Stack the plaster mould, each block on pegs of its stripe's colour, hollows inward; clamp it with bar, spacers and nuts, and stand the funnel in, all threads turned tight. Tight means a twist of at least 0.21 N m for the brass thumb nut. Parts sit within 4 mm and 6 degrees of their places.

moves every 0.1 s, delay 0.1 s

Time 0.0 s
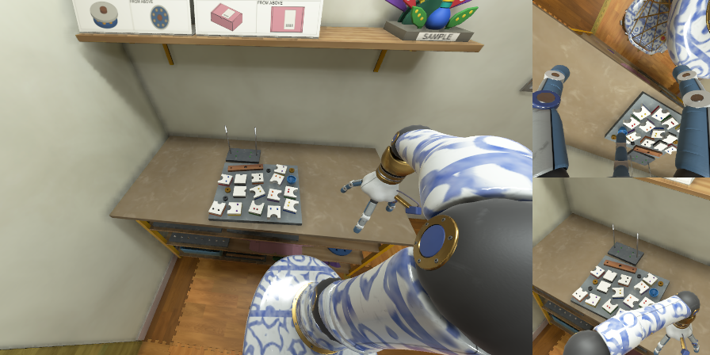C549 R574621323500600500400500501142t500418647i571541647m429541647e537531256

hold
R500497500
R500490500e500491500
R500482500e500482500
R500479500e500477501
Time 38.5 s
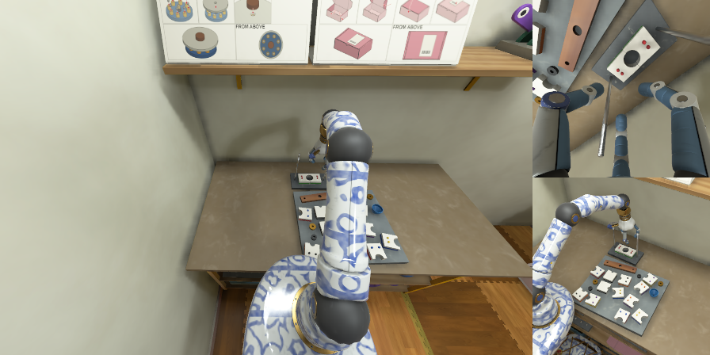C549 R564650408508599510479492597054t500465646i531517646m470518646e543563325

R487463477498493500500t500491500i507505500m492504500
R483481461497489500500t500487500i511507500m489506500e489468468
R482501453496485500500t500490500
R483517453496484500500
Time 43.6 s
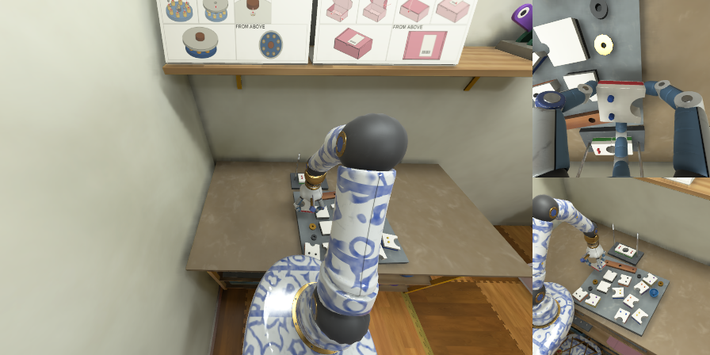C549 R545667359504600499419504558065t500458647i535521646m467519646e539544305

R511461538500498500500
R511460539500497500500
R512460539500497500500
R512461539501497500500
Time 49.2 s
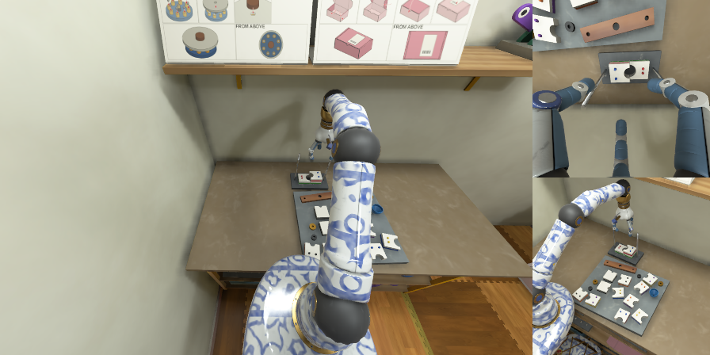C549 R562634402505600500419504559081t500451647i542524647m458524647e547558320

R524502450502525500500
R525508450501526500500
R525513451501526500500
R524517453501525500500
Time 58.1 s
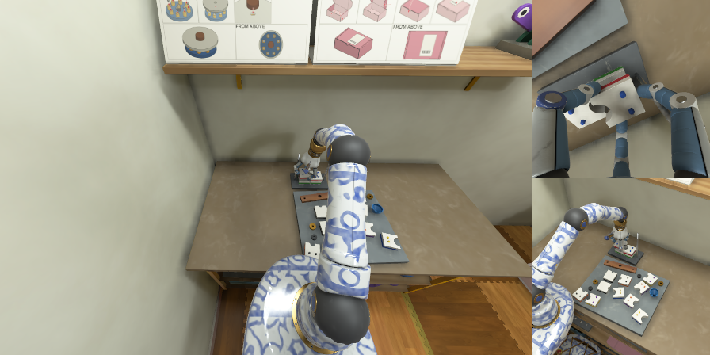C549 R547674409486599511443483580059t500460646i528517645m466521646e548572331

R502509501
R502505501501501500500i499502500
hold
hold
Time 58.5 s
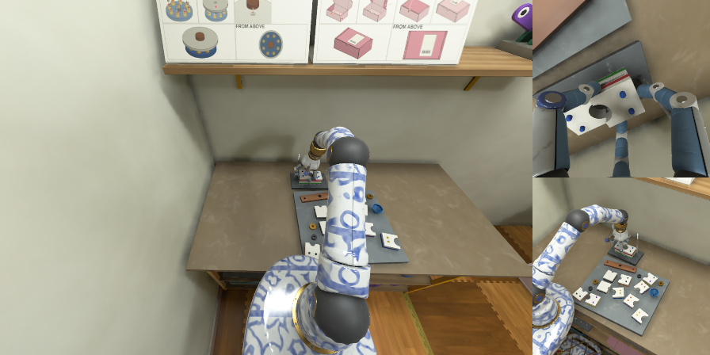C549 R548677409486598511443483581059t500460646i528517645m466521646e548574332

R500500501
R501501501499500501500
R501503500
R500505500500500501500i497503499m506490498
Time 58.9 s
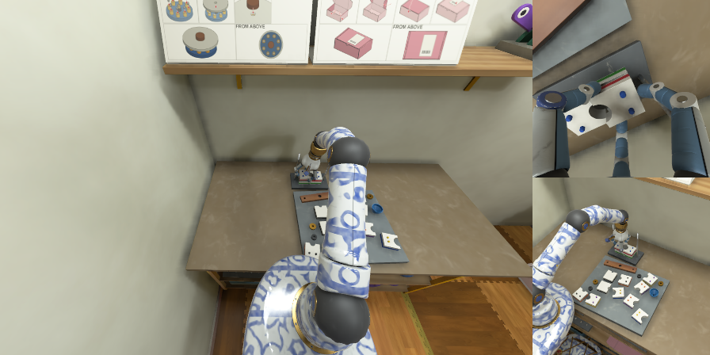C549 R548677409485598511443483581060t500460646i529517646m466521646e549574332

R500505501
R500505501
R501504501
hold
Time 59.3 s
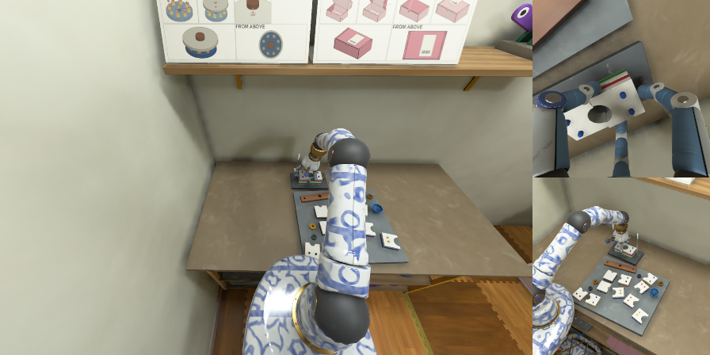C549 R548679409485598511443482580059t500461646i528517645m465521646e550576333

hold
hold
Rt500503499i499501500m504495499
Rt500499500i500499500m501500500
Ri501501500m499500500
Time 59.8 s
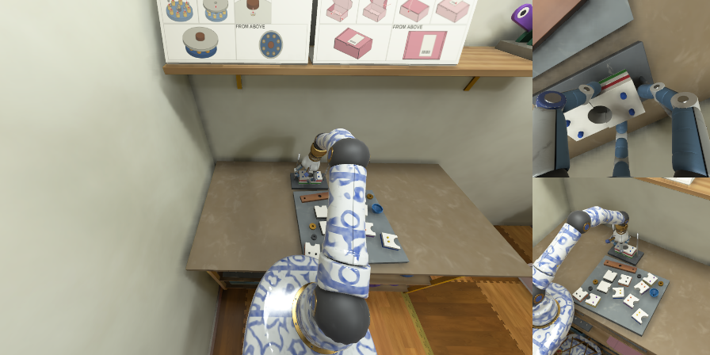C549 R548679409485598511443482580060t500461646i529517645m465521646e550576333

Rt500499500i501502500m498500500
Rt500498500i502503500m498500500
Rt500497500i502503500m497501500
Rt500496500i503504500m497501500
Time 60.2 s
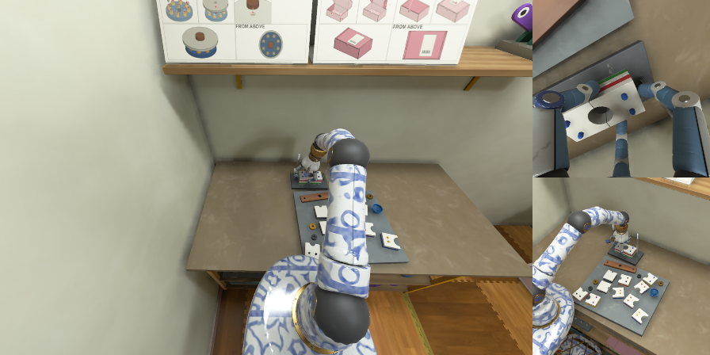C549 R548679409485598511443482580064t500458646i531517645m463523647e550576333

Rt500498500i503504500
Ri503504500m500500499
Ri502504500m501500500
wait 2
R499490500i500504501
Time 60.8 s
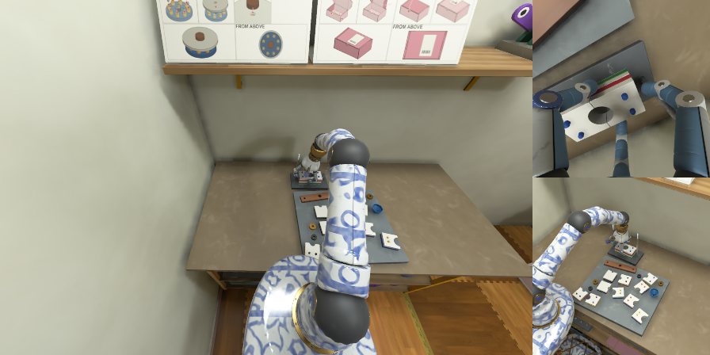C549 R548679409485598511443482580070t500456646i534519645m461523646e550576333

R500480500
R502467499i499504500
R505458499i498503500
R506451498i497503500
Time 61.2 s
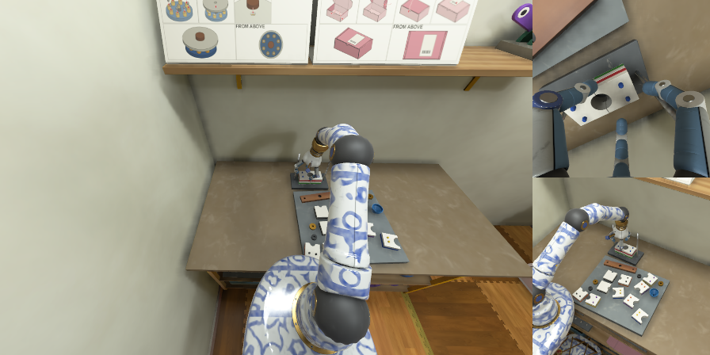C549 R549669409485598511443482580071t500456646i535521645m462523647e549572330

R507446497
R508444496i498501500
R509445495t500502500i500498501m502498500
R511450489499500499500t500504500i501497501m504497500
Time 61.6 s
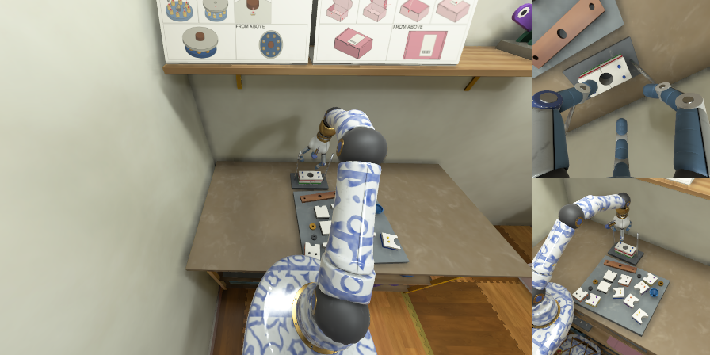C549 R552647408485598512443482580070t500456646i532523645m462523647e549563324

R515458480500499498500t500504501i501497501m504497500
R520478467500498497500t500501500i499497500
R523499457500498497500t500505500i493495499m507496499
R523515454501498497500t500501500i499499500m502499500
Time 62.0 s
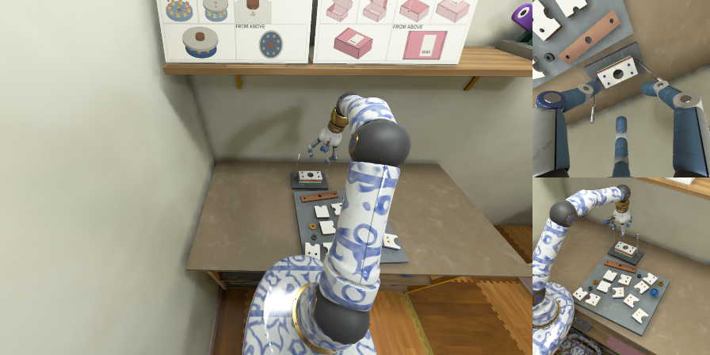C549 R559633397488599512441483579063t500459646i533519646m466520647e550553314

R522522455501498496500t500505499i496497499m505496499
R522527457500498496500t500499500i504502500m498501500
R521529459500499496500i503502500
R521531459500499496500i504502501
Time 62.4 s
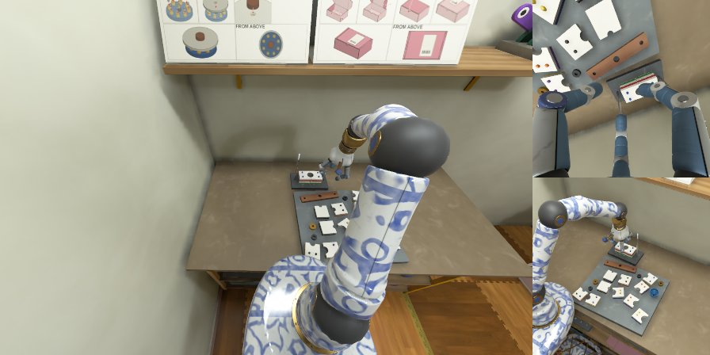C549 R569643379493599514439485577057t500462646i531518646m469518646e551544302

R521531459500498496500
R521531459500498496500
R521531460501498495500
R521531460501498495500
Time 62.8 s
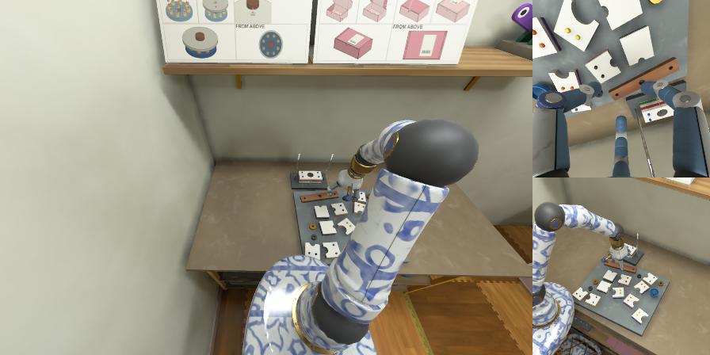C549 R579658359499599515435488575062t500461646i534519647m467519646e555541295

R521531460500499496500
R520529462500499496500
R518527464500499496500
R513520472500499497500
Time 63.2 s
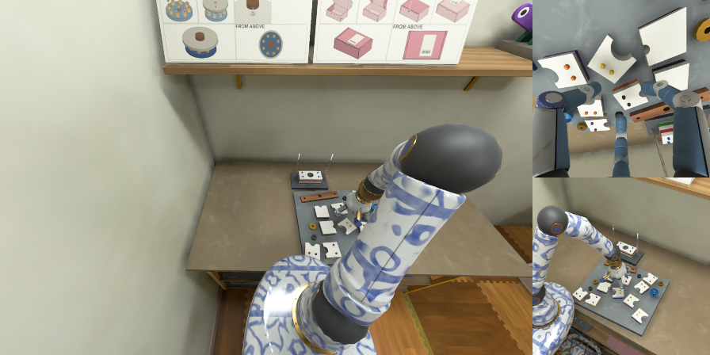C549 R587670345504599516433490574062t500461646i534519647m467519646e559542294

R509513482500499498500
R504507491
hold
hold
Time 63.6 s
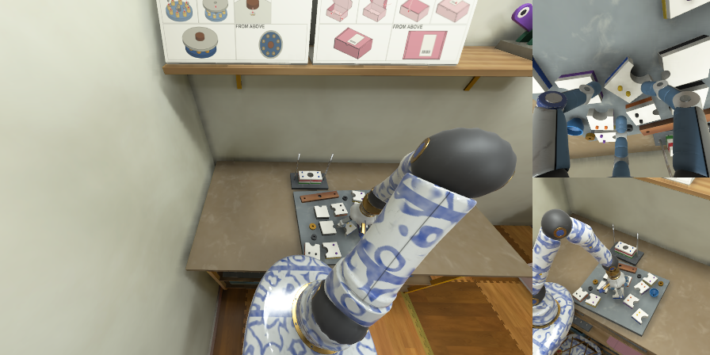C549 R590675338506598517432492573062t500461646i534519647m467519646e563543293

hold
hold
R501506500500499500500
R501513500
R501517500500499500500
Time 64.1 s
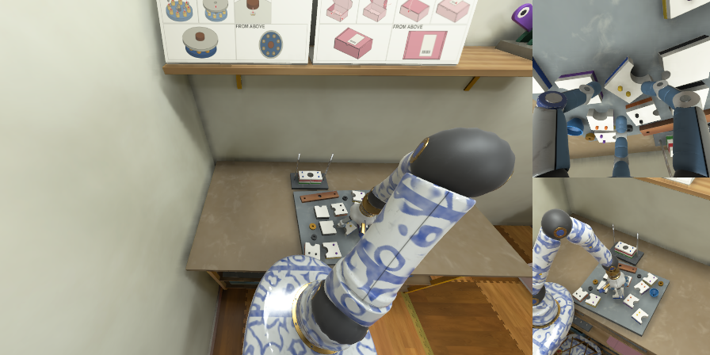C549 R590676338506598516432492573062t500461646i534519647m467519646e564543294

R501517500
R500515500
R500513500
R500508500
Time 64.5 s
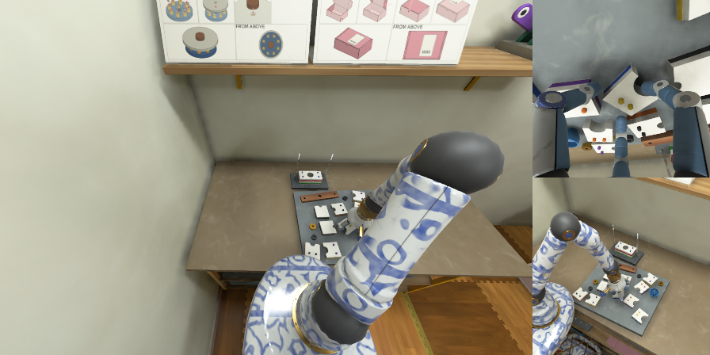C549 R590683338505599516431492572062t500461646i534519647m467519646e568547298

hold
hold
Rt500502500i498499500m502499500
Rt500508500i493496500m506496500
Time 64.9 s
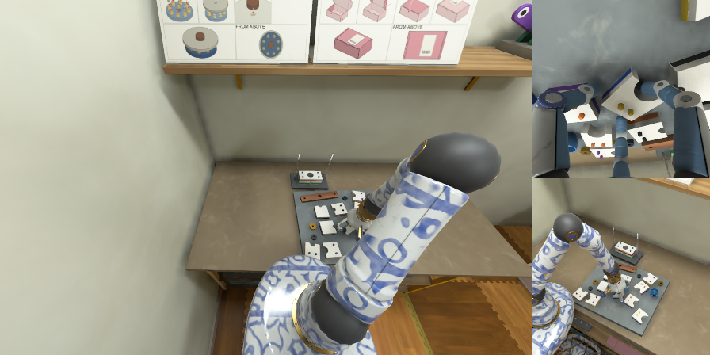C549 R590684338505599516432492572062t500461646i534520646m467519646e570548299

Rt500511500i490494500m509494500
Rt500506500
Rt500504500i501500500m500501500
Rt500501499i497498499m503499499
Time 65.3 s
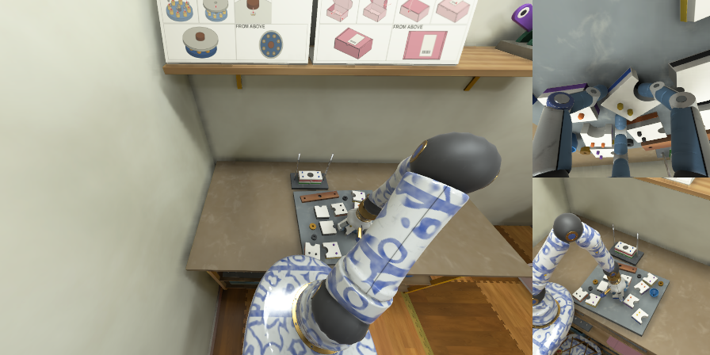C549 R590684338505599516432491572048t500470646i530517647m472515647e570548299

Rt500505499i493496498m508497498
Rt500505498i491494498m509495497
R500500500i490494498
R500495500t500504499i491495498
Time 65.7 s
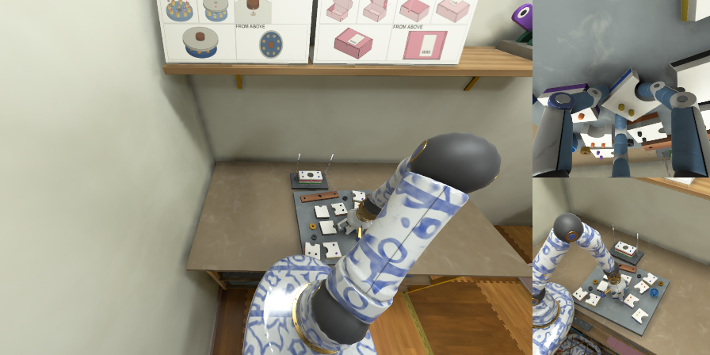C549 R590684338505599516432491572045t500473646i529517646m474514646e570548299

R500488500i491497498m508498498
R500480500
R500476500
R500479500
